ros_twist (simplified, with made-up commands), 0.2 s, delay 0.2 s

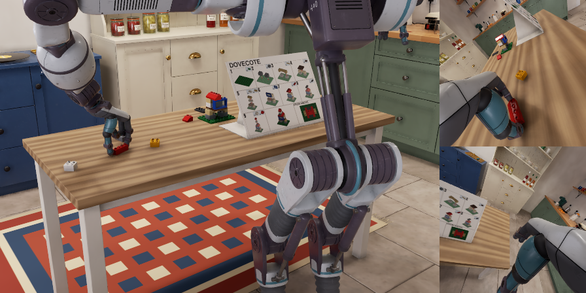R 406 -489 352, 0 0 -100, 100 0 0, 119, tips 21 -14 152, 30 130 154, 6 130 155. L 395 545 22, 0 -1 -100, -70 72 -1, 39, tips 22 -16 153, 21 -97 154, 9 -54 93. Base. Camera -1159 608 594, 90 -25 -35, -26 -97 0

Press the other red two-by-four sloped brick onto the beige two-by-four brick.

right_twist: {linear: {x: 0.000, y: 0.000, z: 0.000}, angular: {x: 0.00, y: 0.00, z: 0.00}}
right_gripper: {position: 0.119}
right_thumb: {thumb_x: 0.000, thumb_y: 0.000, thumb_z: 0.000}
right_index: {index_x: 0.000, index_y: 0.000, index_z: 0.000}
right_middle: {middle_x: 0.000, middle_y: 0.000, middle_z: 0.000}
left_twist: {linear: {x: 0.047, y: -0.073, z: 0.121}, angular: {x: 0.00, y: 0.00, z: -0.31}}
left_gripper: {position: 0.021}
left_thumb: {thumb_x: 0.004, thumb_y: -0.106, thumb_z: -0.025}
left_index: {index_x: 0.011, index_y: 0.104, index_z: -0.025}
left_middle: {middle_x: 0.000, middle_y: 0.005, middle_z: -0.010}
cmd_vel: {linear: {x: 0.000, y: 0.000}, angular: {z: 0.00}}
